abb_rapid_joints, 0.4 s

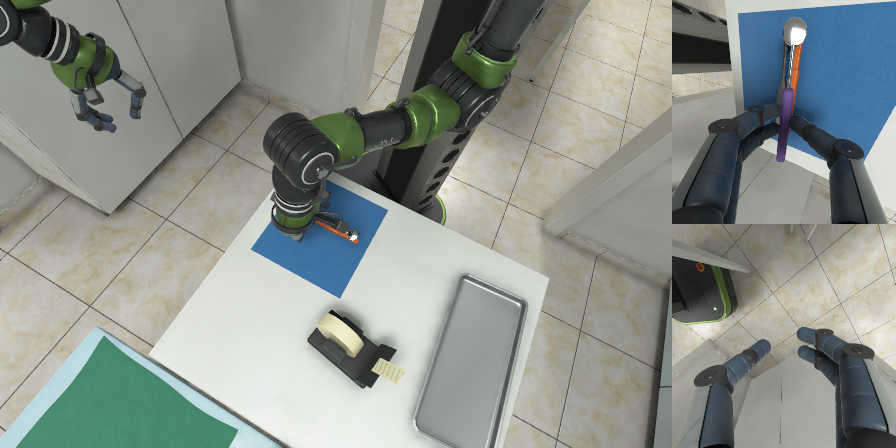R joints -13 69 6 9 -114 14, 679 -64 141, 0 0 -100, 100 0 0, 29, tips 0 -23 145, 12 22 146, -12 22 146. L joints 6 3 106 -6 -97 -156, 444 244 64, -38 -23 -89, 76 47 -45, 8, tips 0 14 145, 12 -11 146, -12 -11 147. Torso joints 708. Base. Camera 603 524 669, -27 -36 -89, -86 50 7
T_ROB_R: MoveAbsJ [-13.2,69.0,6.2,9.2,-114.1,14.0], vmax, fine, tool0;
T_ROB_R: g_MoveTo 28.6;
T_ROB_R: Set_thumb [0.0,-23.4,145.4];
T_ROB_R: Set_index [11.5,22.4,146.4];
T_ROB_R: Set_middle [-11.5,22.4,146.4];
T_ROB_L: MoveAbsJ [6.0,3.2,106.3,-5.9,-97.3,-155.9], vmax, fine, tool0;
T_ROB_L: g_MoveTo 7.7;
T_ROB_L: Set_thumb [0.0,13.6,144.7];
T_ROB_L: Set_index [11.5,-11.1,146.4];
T_ROB_L: Set_middle [-11.5,-11.2,146.5];
Set_torso [707.6];
Set_base [0.0,0.0,0.0];

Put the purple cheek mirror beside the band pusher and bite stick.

T_ROB_R: MoveAbsJ [-13.2,69.0,6.1,9.2,-114.1,14.0], vmax, fine, tool0;
T_ROB_R: g_MoveTo 28.9;
T_ROB_R: Set_thumb [0.0,-23.6,145.5];
T_ROB_R: Set_index [11.5,22.3,146.2];
T_ROB_R: Set_middle [-11.5,22.3,146.2];
T_ROB_L: MoveAbsJ [6.0,2.3,101.7,-5.6,-91.4,-156.4], vmax, fine, tool0;
T_ROB_L: g_MoveTo 0.0;
T_ROB_L: Set_thumb [0.0,6.9,142.4];
T_ROB_L: Set_index [11.5,-5.1,143.4];
T_ROB_L: Set_middle [-11.5,-5.1,144.4];
